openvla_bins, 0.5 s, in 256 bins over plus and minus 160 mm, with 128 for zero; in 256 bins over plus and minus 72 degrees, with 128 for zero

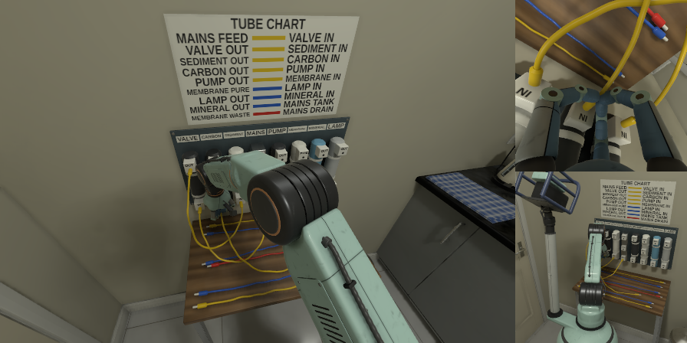R -150 163 765, -5 65 76, -96 17 -21, 0, tips 0 -11 133, 2 3 133, -7 5 133. Base. Head -8 36. Camera 1547, 0 -81 -59

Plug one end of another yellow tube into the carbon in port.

129 129 126 128 128 128 45 128 97 151 168 150 168 94 147 164 128 128 128 128 128
